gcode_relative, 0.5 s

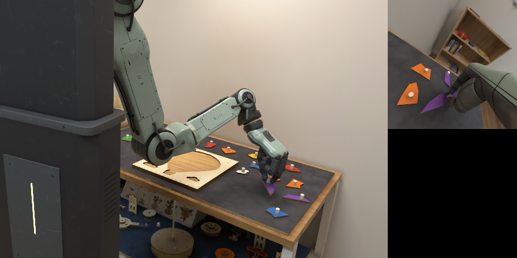R 465 -348 64, 0 0 -100, -30 -96 0, 0, tips 20 43 148, 22 70 150, 8 52 81, -13 49 72. Base. Camera -655 -477 579, 89 32 -32, 36 -93 8

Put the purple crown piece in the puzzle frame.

G91 G1 X1.3 Y3.1 Z4.0 A0.0 B0.0 C0.5 S0.2
M100 (middle) 0.1 1.1 -1.0
M100 (ring) 0.0 0.4 -0.9
